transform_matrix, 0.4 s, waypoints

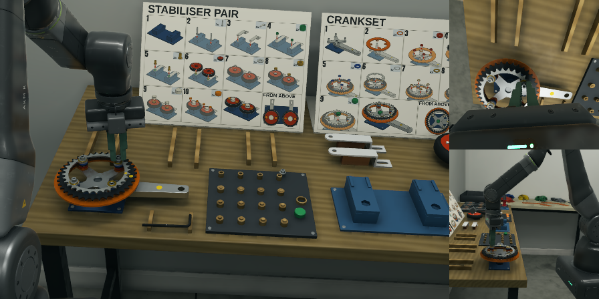R 476 -140 84, 0 0 -100, 12 -99 0, 9. Base. Camera -441 -231 737, 81 -11 -57, -10 -99 5
matrix: 0.992 0.123 0.000 0.476 0.123 -0.992 0.001 -0.140 0.000 -0.001 -1.000 0.084; gripper: 0.009
base: 0.000 0.000 0.000

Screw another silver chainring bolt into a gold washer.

matrix: 0.898 -0.440 -0.001 0.475 -0.440 -0.898 0.002 -0.139 -0.001 -0.002 -1.000 0.081; gripper: 0.000
